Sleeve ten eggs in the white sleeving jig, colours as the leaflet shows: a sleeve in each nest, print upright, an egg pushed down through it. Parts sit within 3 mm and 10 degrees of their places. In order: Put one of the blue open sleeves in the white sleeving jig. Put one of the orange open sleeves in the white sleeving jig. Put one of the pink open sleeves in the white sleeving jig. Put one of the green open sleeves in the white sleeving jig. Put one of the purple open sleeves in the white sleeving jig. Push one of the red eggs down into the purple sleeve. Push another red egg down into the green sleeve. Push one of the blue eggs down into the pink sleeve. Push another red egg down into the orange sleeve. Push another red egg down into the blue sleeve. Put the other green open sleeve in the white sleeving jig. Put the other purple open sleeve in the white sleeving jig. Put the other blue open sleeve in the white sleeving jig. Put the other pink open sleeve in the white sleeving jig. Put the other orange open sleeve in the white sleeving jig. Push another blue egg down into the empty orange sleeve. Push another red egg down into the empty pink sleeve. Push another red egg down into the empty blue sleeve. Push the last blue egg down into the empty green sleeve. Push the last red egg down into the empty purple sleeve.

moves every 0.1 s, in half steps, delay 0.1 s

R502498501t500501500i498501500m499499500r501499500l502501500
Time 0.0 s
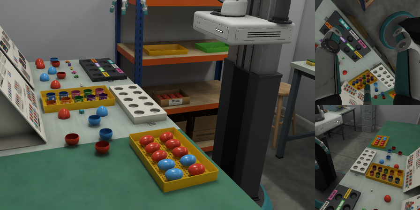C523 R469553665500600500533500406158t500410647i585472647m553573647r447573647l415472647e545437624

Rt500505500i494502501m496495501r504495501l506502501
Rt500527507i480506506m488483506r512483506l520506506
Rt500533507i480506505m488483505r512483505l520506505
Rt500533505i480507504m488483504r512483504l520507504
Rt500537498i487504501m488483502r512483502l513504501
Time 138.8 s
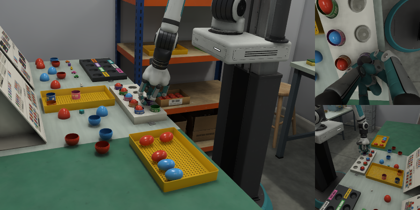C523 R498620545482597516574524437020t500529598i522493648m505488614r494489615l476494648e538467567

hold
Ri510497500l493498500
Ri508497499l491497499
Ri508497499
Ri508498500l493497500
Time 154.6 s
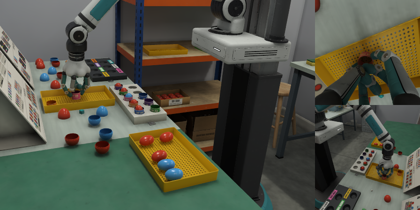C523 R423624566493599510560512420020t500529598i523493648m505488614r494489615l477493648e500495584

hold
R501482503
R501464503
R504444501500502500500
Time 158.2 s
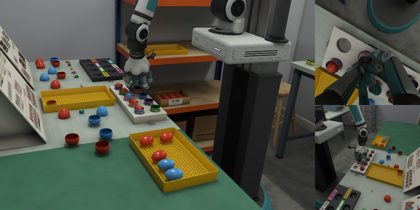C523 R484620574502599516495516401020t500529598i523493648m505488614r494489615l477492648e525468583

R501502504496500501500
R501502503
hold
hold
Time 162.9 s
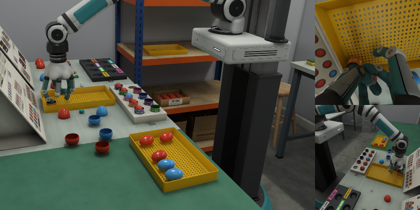C523 R413622544500600500576500435020t500529598i532490647m505488614r494489615l469490647e496509577

R510498514
R514498515
R512496514
R512496514
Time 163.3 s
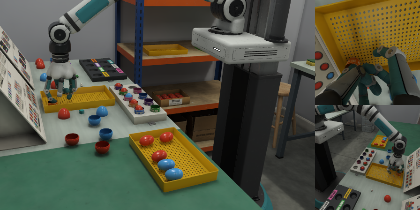C523 R415623546500600500576500435020t500529598i532490647m505488614r494489615l469490647e497507578

R512498514
R512498514
R512498514
R507498511
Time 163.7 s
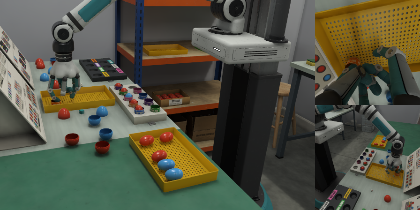C523 R417622549500600500576500435020t500529598i532490647m505488614r494489615l469490647e497504579

R504496506
R501490503
R501482503
R501474503
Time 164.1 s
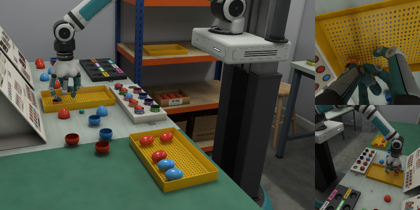C523 R418621550500600500576500435020t500529598i532490647m505488614r494489615l469490647e498502579

R501470503
R502480501
hold
R501498503
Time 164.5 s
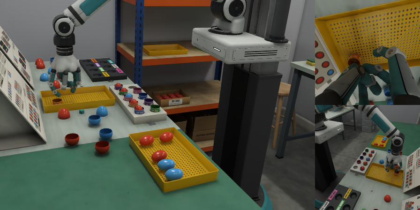C523 R418617550500600500576500435020t500529598i532490647m505488614r494489615l469490647e499499580

hold
R501496503
R497488497501494503500
R492478491504488506500
R485478482506482508500
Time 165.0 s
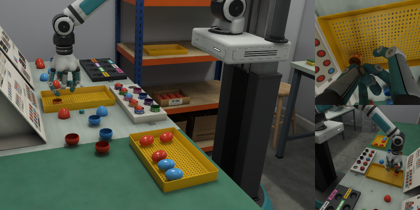C523 R417615549499600501578501437020t500529598i532490647m505488614r494489615l469490647e499499580

R479484474507478511500
R477496474507478511500
R482502479505482510500
R491502489504490506500
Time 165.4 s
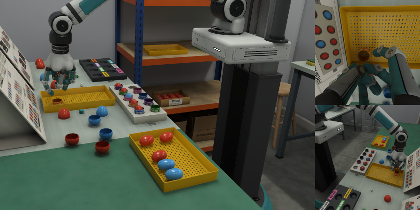C523 R412613544491599505586510450020t500529598i532490647m505488614r494489615l469490647e500500576

R498500499
hold
hold
R501510503
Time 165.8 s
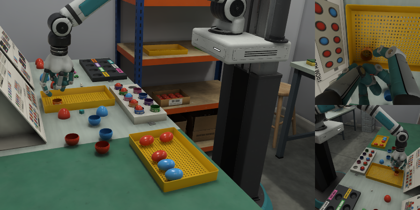C523 R411614543489599506587512452020t500529598i532490647m505488614r494489615l469490647e500502575

R502522501497500501500
R502530501
R501532503
R501530503
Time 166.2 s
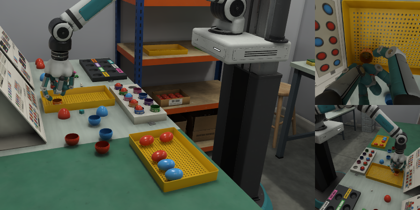C523 R411619543489599505587512452020t500529598i532490647m505488614r494489615l469490647e499504575

R501522503
R501514503
R501508503
hold
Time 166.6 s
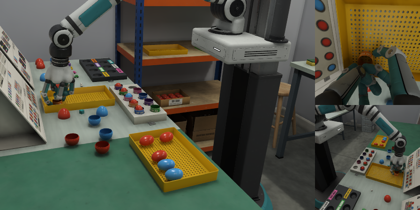C523 R411624543489599505587512452020t500529598i532490647m505488614r494489615l469490647e498507574

hold
hold
Ri490503500l510503500
hold
Ri491503499
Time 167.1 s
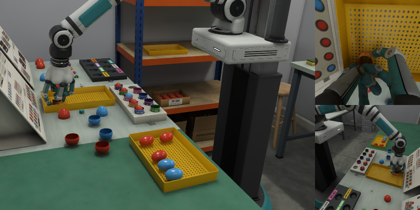C523 R411624543489599505587512452020t500529598i528491647m505488614r494489615l472491647e498508574

Rl504502499
Ri493502498l506502498
Ri491503497l509503497
Ri488503496l511503496
